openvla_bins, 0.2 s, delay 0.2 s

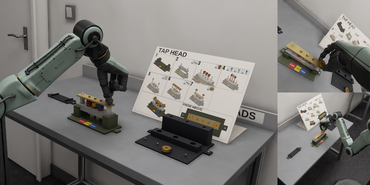R -103 18 1069, -7 95 30, 62 -19 76, 0, tips 3 44 149, 35 70 150, 8 54 84, -14 49 75. Camera 453, 6 -95 -29

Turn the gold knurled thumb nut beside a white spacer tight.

128 128 128 128 128 128 0 131 126 127 125 130 128 128 128 128 128 128 128
